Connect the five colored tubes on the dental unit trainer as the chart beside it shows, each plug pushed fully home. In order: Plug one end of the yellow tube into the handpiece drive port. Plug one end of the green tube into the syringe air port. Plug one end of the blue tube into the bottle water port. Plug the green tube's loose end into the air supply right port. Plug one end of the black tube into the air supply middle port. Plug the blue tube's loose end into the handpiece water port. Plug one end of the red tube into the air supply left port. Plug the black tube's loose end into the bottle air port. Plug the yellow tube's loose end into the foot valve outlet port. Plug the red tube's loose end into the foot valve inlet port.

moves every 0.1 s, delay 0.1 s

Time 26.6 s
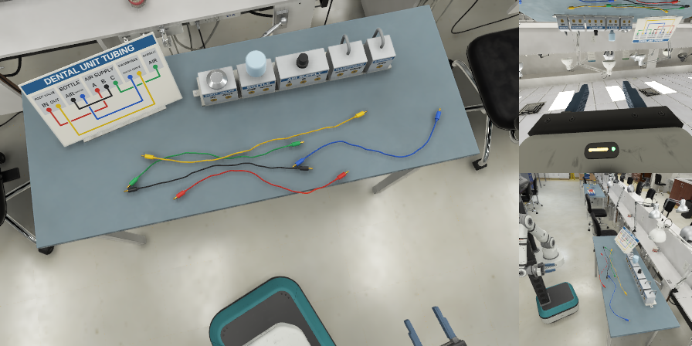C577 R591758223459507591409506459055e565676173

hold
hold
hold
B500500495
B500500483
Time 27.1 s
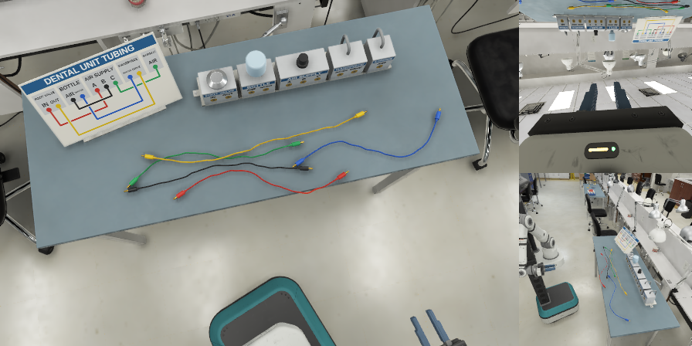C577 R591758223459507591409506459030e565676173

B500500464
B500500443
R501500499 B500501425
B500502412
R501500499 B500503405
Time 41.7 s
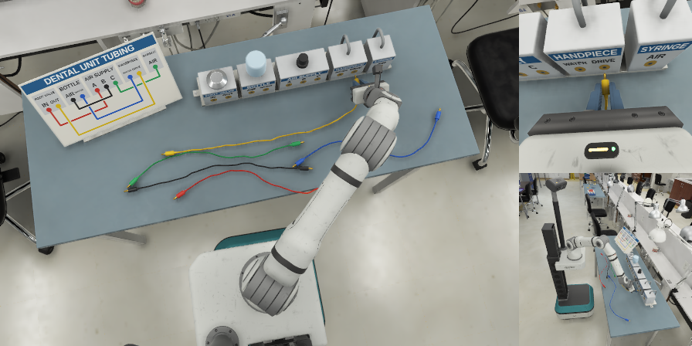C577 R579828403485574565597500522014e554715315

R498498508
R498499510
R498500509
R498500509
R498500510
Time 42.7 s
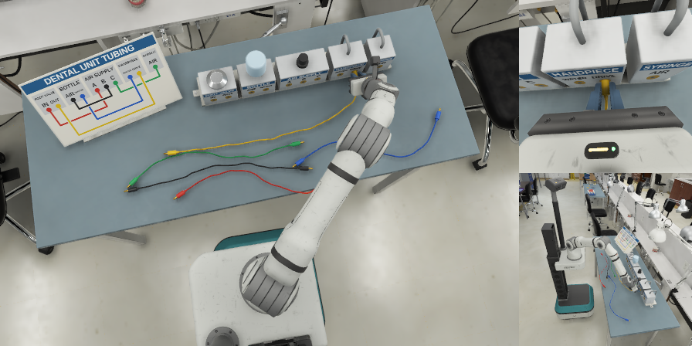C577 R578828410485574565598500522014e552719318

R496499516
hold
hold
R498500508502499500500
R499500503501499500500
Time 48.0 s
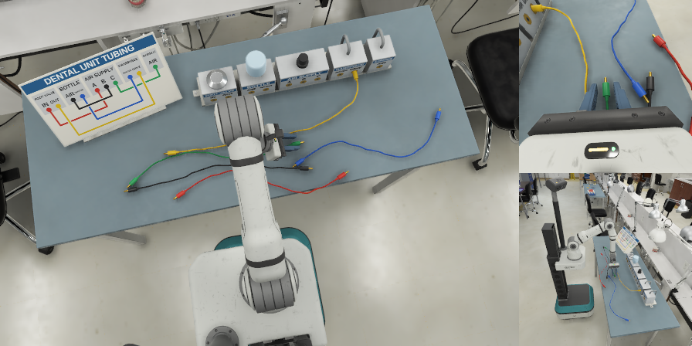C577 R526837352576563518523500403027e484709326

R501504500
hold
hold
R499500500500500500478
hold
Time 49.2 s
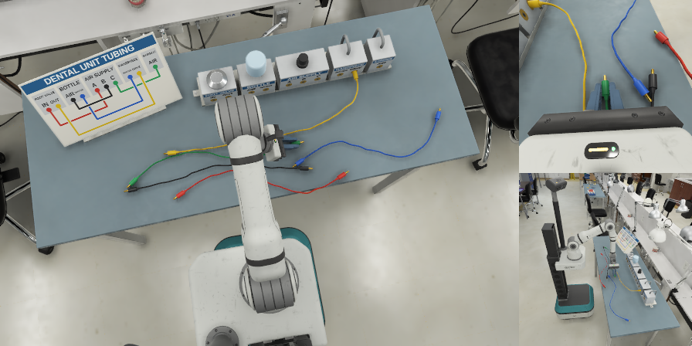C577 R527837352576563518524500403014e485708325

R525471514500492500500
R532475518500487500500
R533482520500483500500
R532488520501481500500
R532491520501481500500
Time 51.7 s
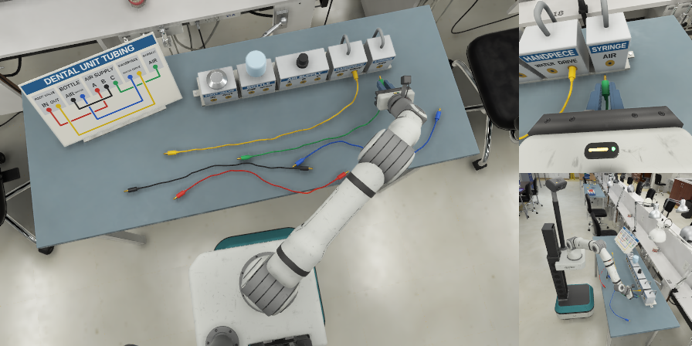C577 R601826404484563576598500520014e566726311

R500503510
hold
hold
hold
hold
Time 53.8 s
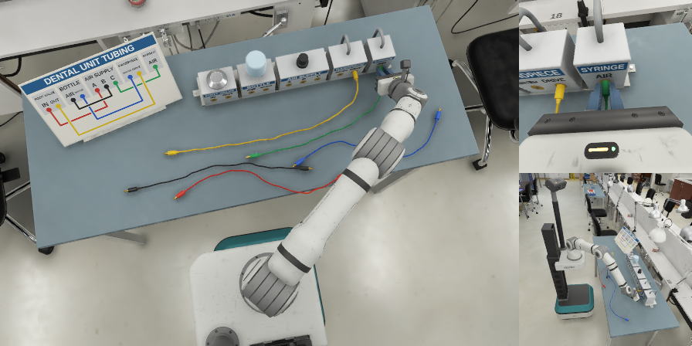C577 R600828415483562576598500522014e564734316

R498499503501499500500
R499499500
R499499499500500500510
R500499498500500500507
hold
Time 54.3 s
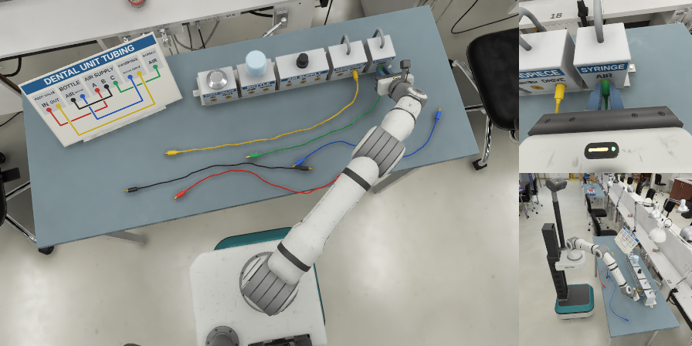C577 R600828415483563576598500522018e564733315

hold
hold
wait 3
R500494496500499500509
R499488490
R493483479501497500500
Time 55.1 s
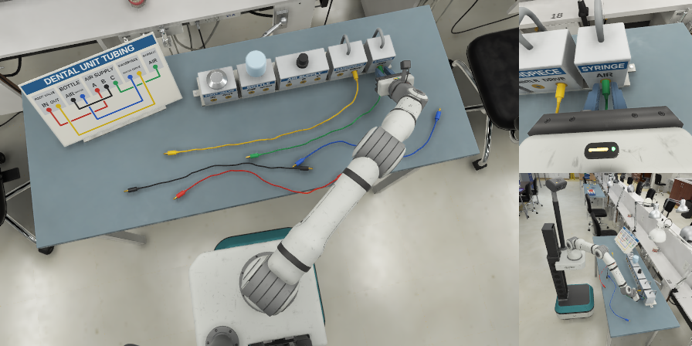C577 R600827414482562576597500523021e564730314

R484484469500493500500
R479488467500487500500
R477493470500483500500
R476498474500480500500
R477498477500480500500
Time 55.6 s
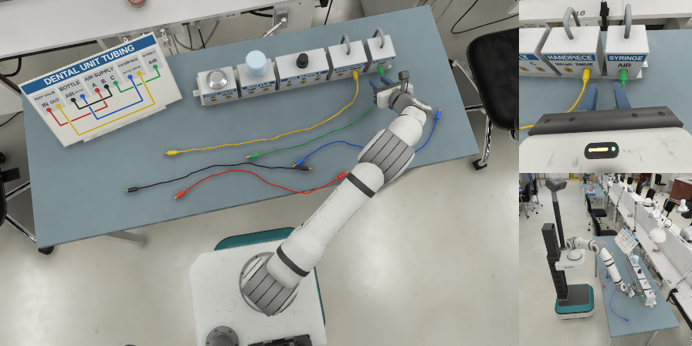C577 R591821400469562572591500540030e565720309

R478499478500480500500
R478500478499480500500
R478500478499480500500
R478499478500480500500
R478500478500480501500
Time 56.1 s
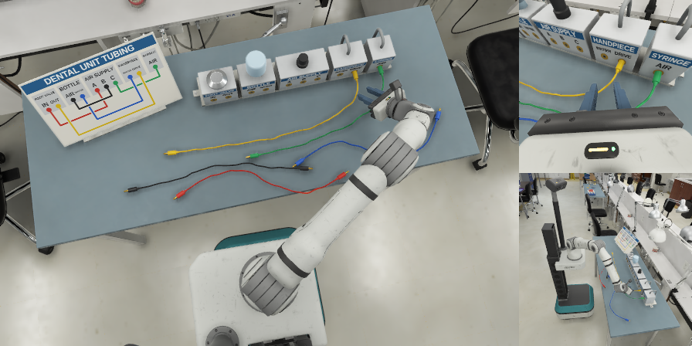C577 R579820388446563556572499569030e566719308

R478501478500480501500
R478501479500480500500
R478500478500481500500
R478500478500481500500
R479501478500480500500
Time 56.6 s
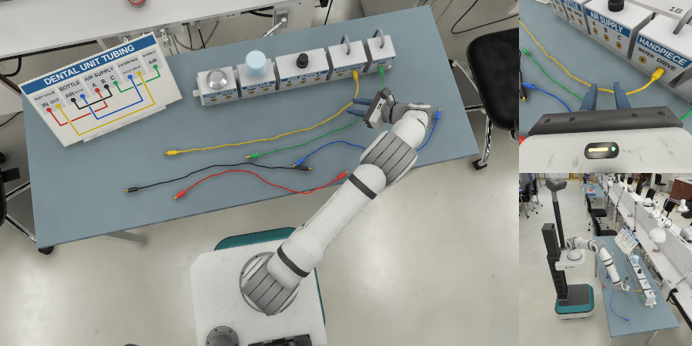C577 R568821377430563535544499590030e564719309

R479501478500480500500
R479501478499480500500
R479501478500481500500
R480502478500481500500
R480502477500481500500
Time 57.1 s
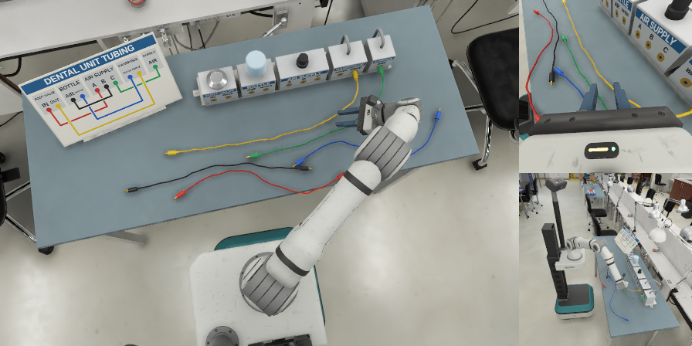C577 R557822366423563509511499599030e561719312

R480502478500480500500
R480502478500480500500
R481502478500480500500
R481502478500480500500
R481502478500481500500
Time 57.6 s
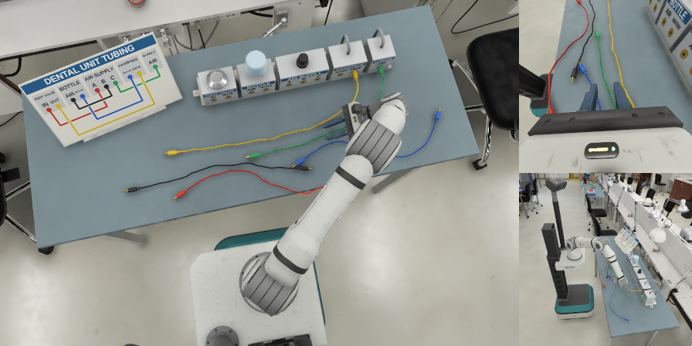C577 R547823354425563482476499597030e555717315

R481503478500481500500
R481504478500481500500
R479506476500482499500
R477507475500485499500
R479506478500490500500
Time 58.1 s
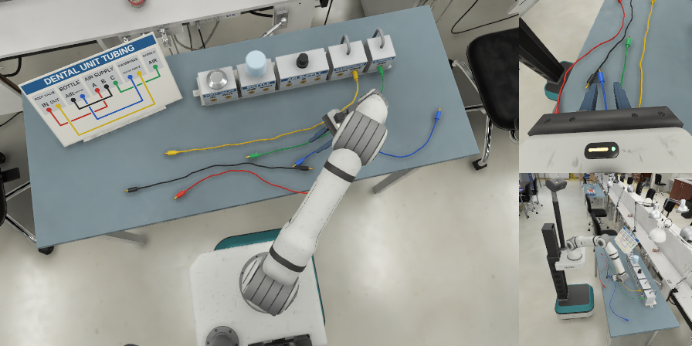C577 R537825343435564459446500584030e546714319

R485505485500495500500
R493503493
R497501497
hold
R500500500
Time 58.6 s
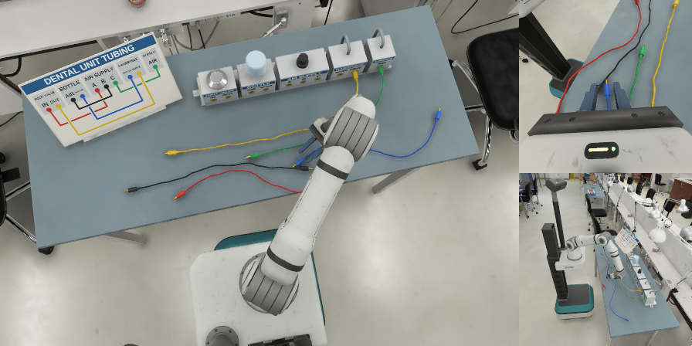C577 R532827337438564454440500580030e544713319

hold
hold
R498506499499500500490
R496513498
R495518498
R496518498
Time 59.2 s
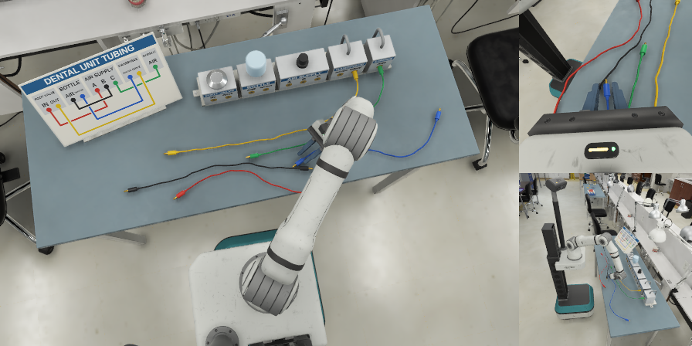C577 R530832337438564454440501580020e544716321

R497516498
R499512499
R499506500
R499502501
R498500502
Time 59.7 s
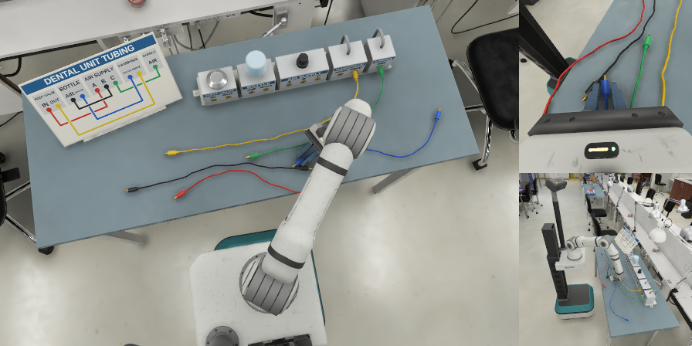C577 R530837337438564454440500580020e544720323

hold
R499502501
R500503500500500500480
R500503500
hold
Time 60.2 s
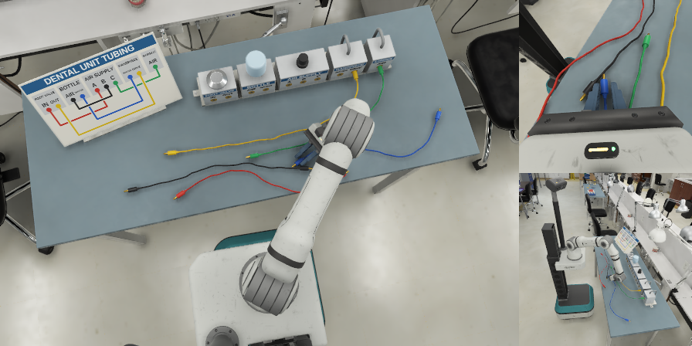C577 R529838337438564454440501580020e544721323

hold
hold
hold
hold
hold
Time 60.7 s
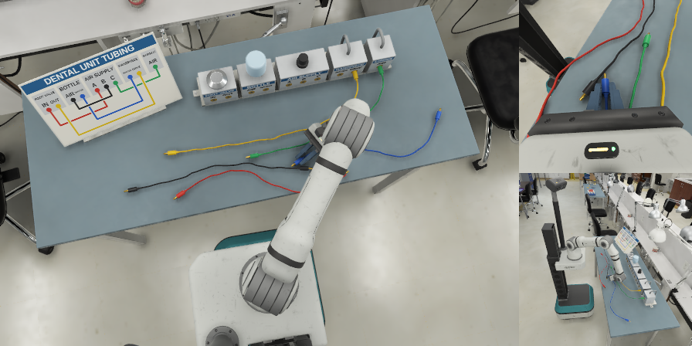C577 R529838337438564454440501580013e544721323

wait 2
R499492501
R498484502500501500500
R496477506500507500500
R493476509500513500500
R492479512500518500500
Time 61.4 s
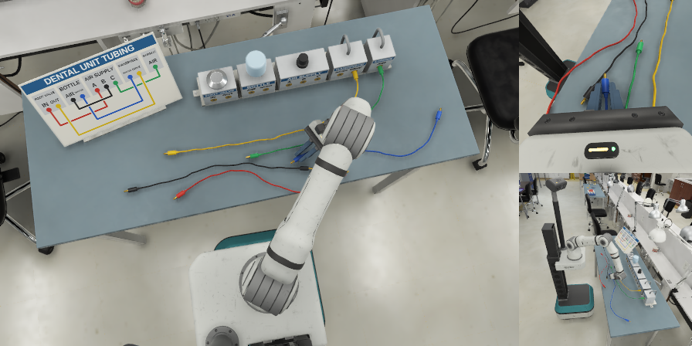C577 R527830339434564460448500585013e543714320

R490484512500519500500
R490488514500520500500
R490490515500520500500
R490492515500521500500
R489493516500521500500
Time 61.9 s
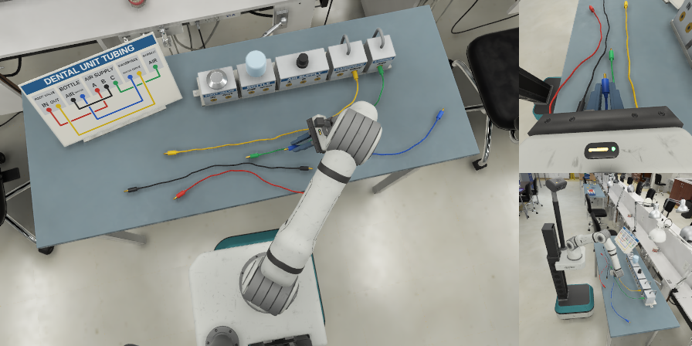C577 R522824346425564485481501598013e544706315

R489494516500520500500
R490495517500520500500
R490497516500520500500
R490497517500520500500
R490497517500520500500
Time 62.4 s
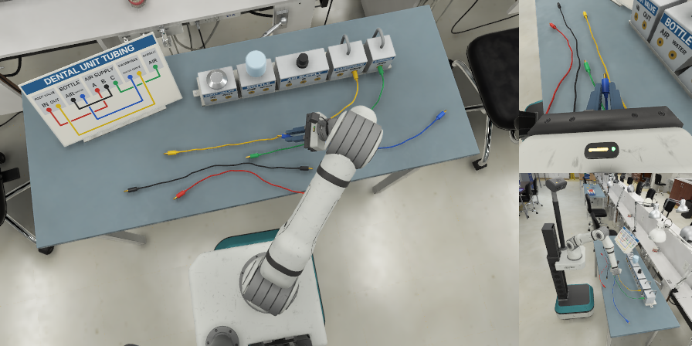C577 R517822355424564512516501599014e542701313

R491498517500520500500
R491499517500521500500
R491499517500521500500
R492500517500520499500
R492500517500520499500
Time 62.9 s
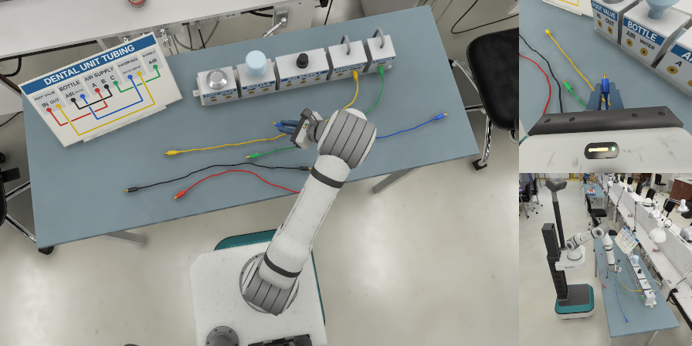C577 R512821363433564538550501586014e537697312

R492501516500520500500
R493502516500520500500
R494503517500521500500
R494503517501521500500
R494503516501520499500
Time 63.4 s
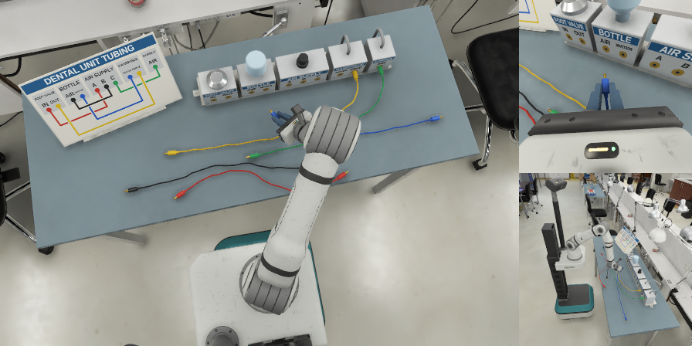C577 R508822372451564559578501563014e529696315

R495504516500520499500
R495504516500521500500
R496506516500521500500
R496508518500520499500
R496509519500518499500
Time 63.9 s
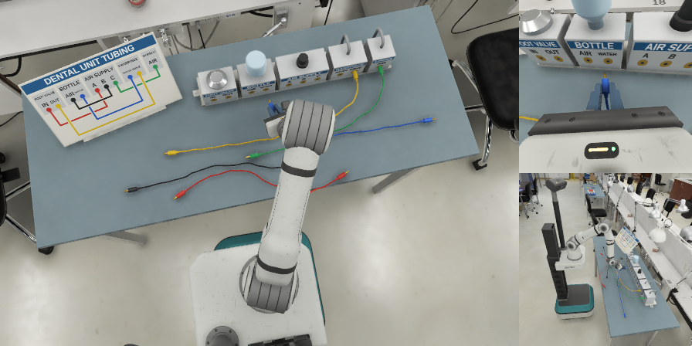C577 R506825380475564573595501532014e517697319

R496509519500512500500
R496507516500506500500
R498505510
hold
hold
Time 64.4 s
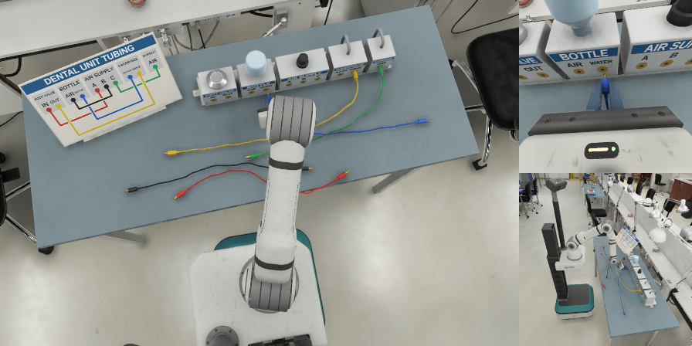C577 R504829387483564575598500521014e511701322

hold
hold
R498499502502500500500
R496498505503500501500
R496499507
R497500508
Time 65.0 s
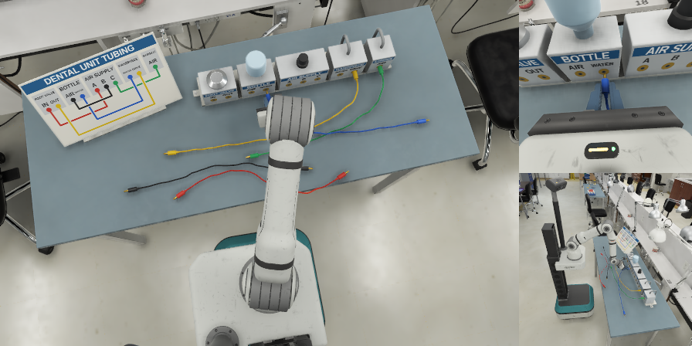C577 R503828388483562577598501521014e510702323

R498500509
R498499511
R498499513502500500500
R497499515
R497498516503501500500
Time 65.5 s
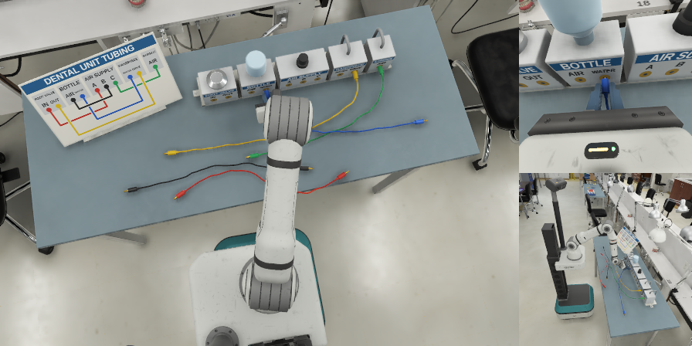C577 R502828391483562576598501522014e510703324

R496498519504501501500
R497498518504500501500
hold
hold
R499498508502500500500
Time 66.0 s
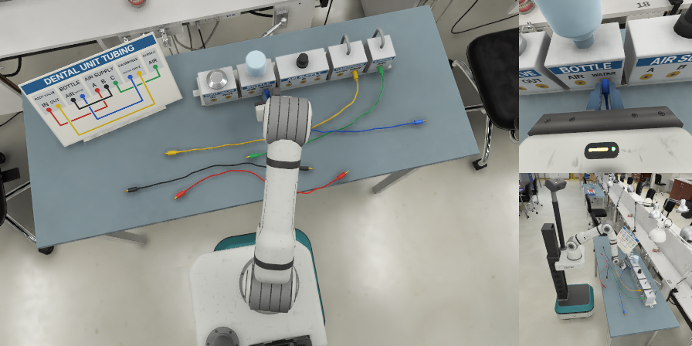C577 R502828393483562576598501521014e509703324

R500499503501500500500
R501499500
R501499499501500500510
R501499498501500500507
hold
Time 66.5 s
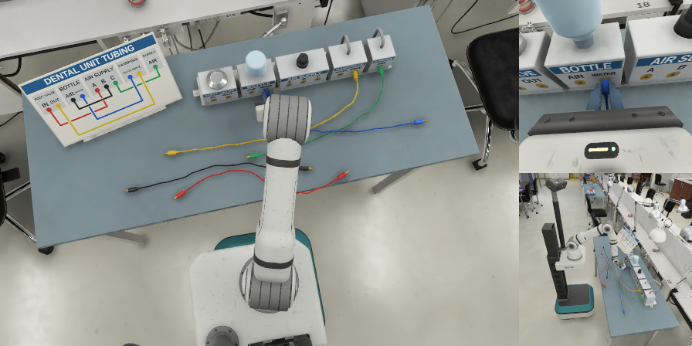C577 R502828393483562577598501521018e509703324

hold
hold
hold
R501493496500500500509
R502487490500499499500
R501483482500494499500
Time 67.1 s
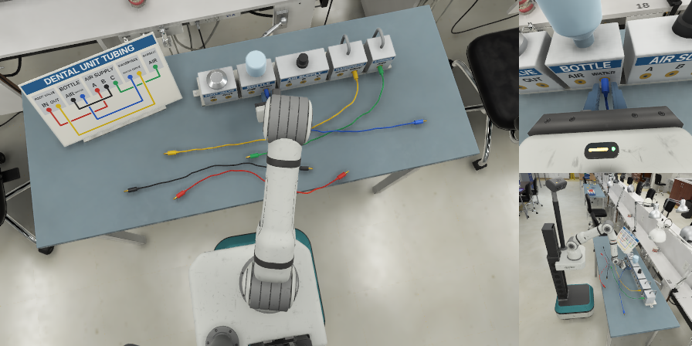C577 R502827391483562577598500522023e510700322

R499484476500489500500
R498489477500484501500
R496494480500481500500
R496497482500479500500
R496498481500479500500
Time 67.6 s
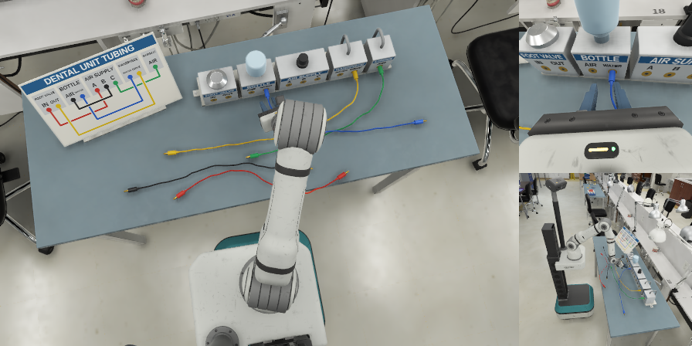C577 R501821381465562571590499544030e518695317

R496498481500479500500
R495499481499480500500
R494500481499480500500
R495501480500480500500
R495501480500479500500
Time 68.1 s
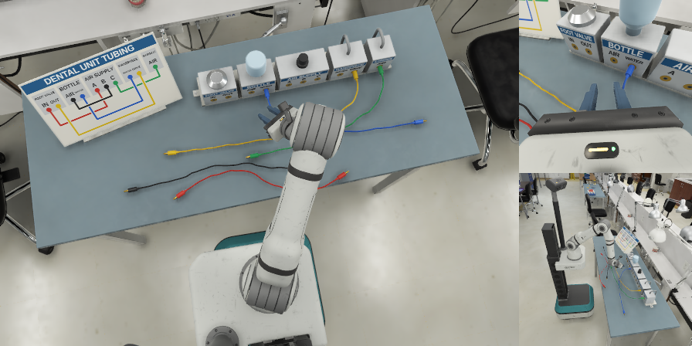C577 R499821371443563553568500573030e525696315

R496501480500479500500
R495501480499479500500
R496501480500480500500
R496502479500480500500
R496503479500479500500
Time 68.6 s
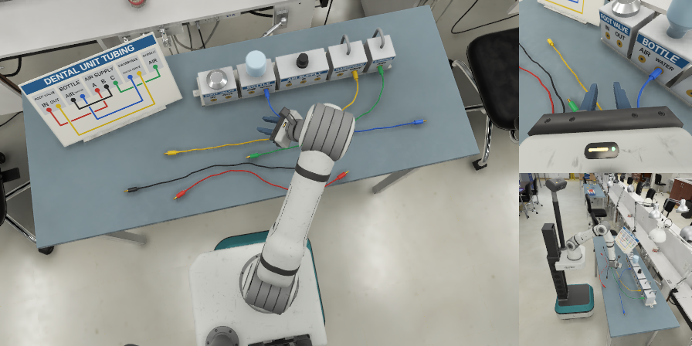C577 R497821361428563530538499592030e529697316

R496503480499479500500
R497503480500480500500
R497504480500480500500
R498505480500480500500
R498506480500480500500
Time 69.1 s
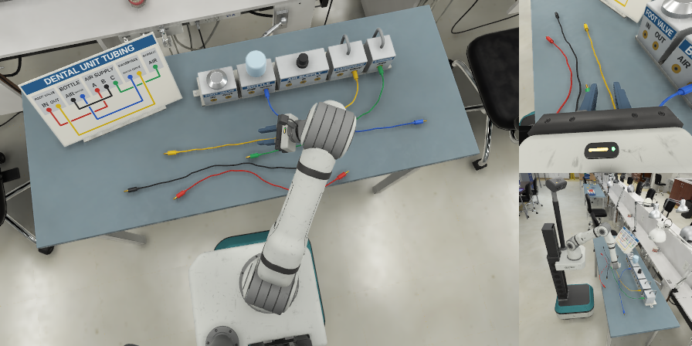C577 R496823351423563502503499600030e529701318

R498506480500482500500
R498507482500487500500
R498508486500493500500
R499506492500497500500
hold
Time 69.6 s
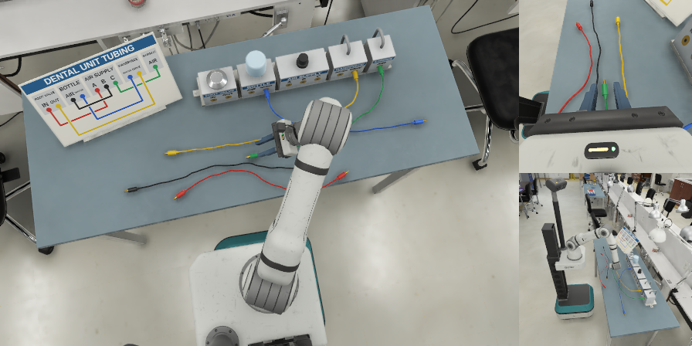C577 R495827342424563485480499598030e529704320

hold
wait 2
R497504500499500500497
R495509500499500499497
R493516499
R493520499500499500500
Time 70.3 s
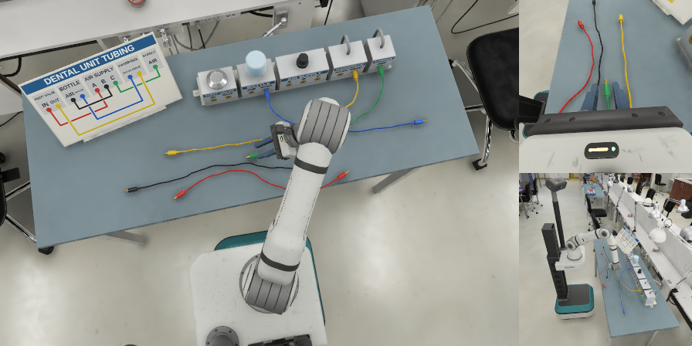C577 R493830342425564484479500598027e528706322

R494518499
R497514500500500500495
R499510499
R499508499
R499505500
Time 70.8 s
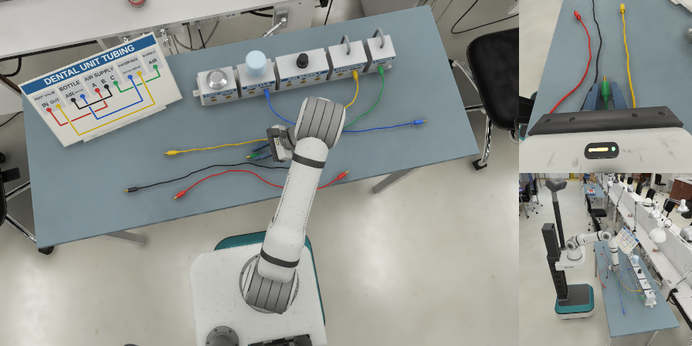C577 R491838341425564483478500598022e527712326

hold
hold
R500500500500500500478
hold
hold
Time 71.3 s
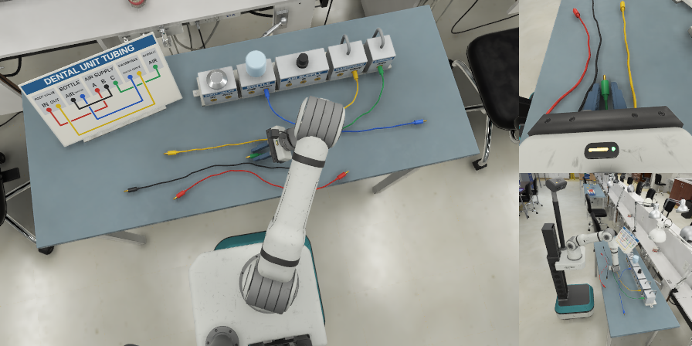C577 R491838342425564483478500598015e527713326

hold
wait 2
R501493500
R503485502
R509475508500505500500
R515471513500510500500
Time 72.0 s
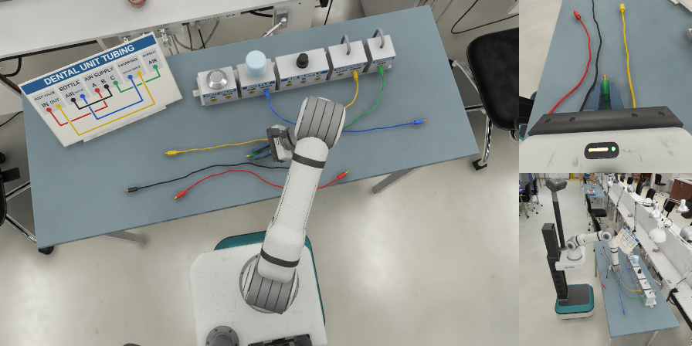C577 R492835342425564484479500598014e528708324

R520475517500515500500
R521482518500517500500
R522488519500519500500
R522490520500519500500
R522493520500519500500
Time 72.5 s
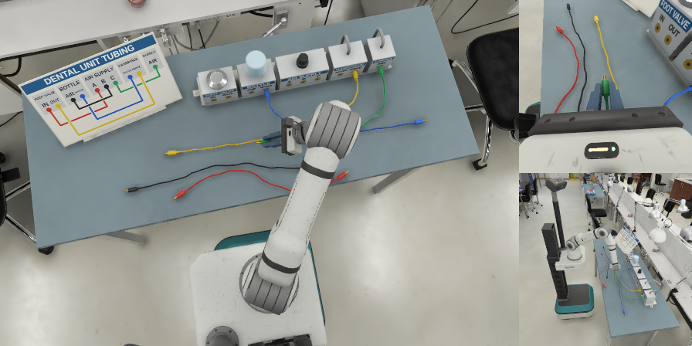C577 R502824351423564505507500600014e535701316

R523494520500519500500
R524495520500520500500
R524496520501520499500
R524497520501519499500
R524498520500519500500
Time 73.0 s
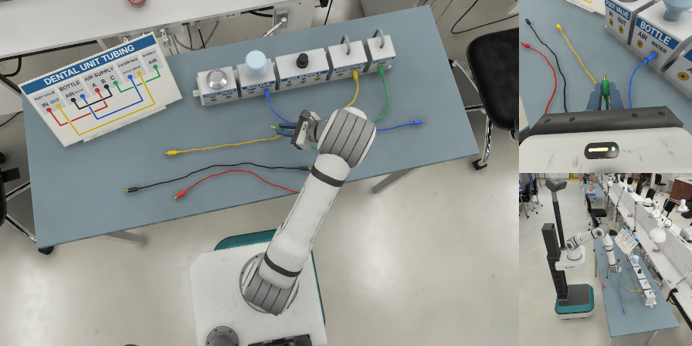C577 R514822361430564531541500591014e540699312

R524498520500520500500
R525499520500520500500
R525500520500519500500
R525501520500519499500
R525501520500519499500
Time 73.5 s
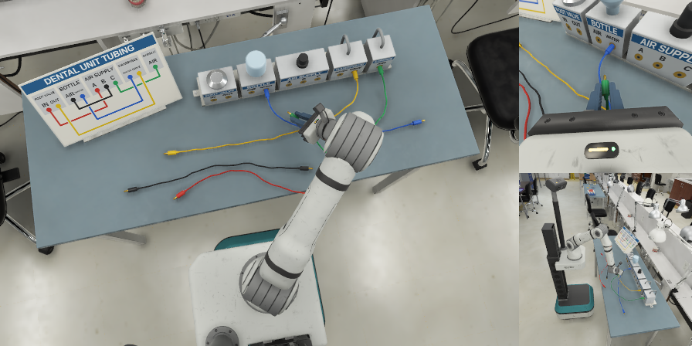C577 R527821372444563553569500573014e542698311

R524501520500520499500
R525502520500520500500
R524504520500519500500
R524505521500519500500
R523506523500519499500
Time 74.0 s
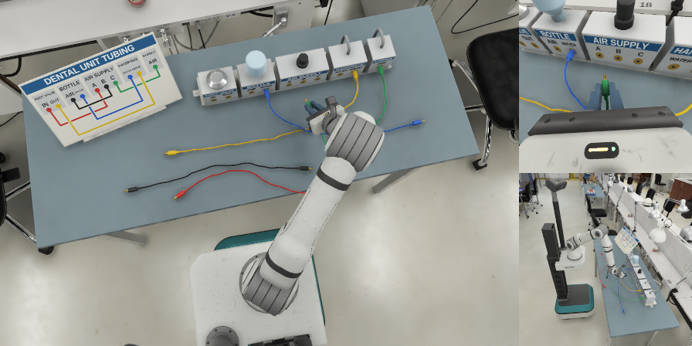C577 R539822382465564569589500545014e542700312

R521509526500518499500
R518512528500515499500
R511512525500510500500
R504508518
R500504509
